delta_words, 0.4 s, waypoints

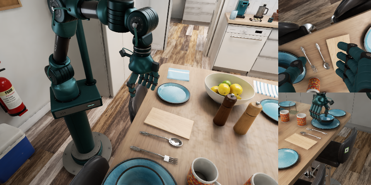R 14 370 496, 0 100 1, 64 -1 77, 65, tips 0 -49 145, 35 34 147, 12 34 147, -12 34 147, -35 34 147. Camera 583, 1 62 78, 100 -2 0

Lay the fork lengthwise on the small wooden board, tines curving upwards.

R right 30 down 50 near 90 ccw 11 close 28t500517500i500488500m500488500r500488500l500488500
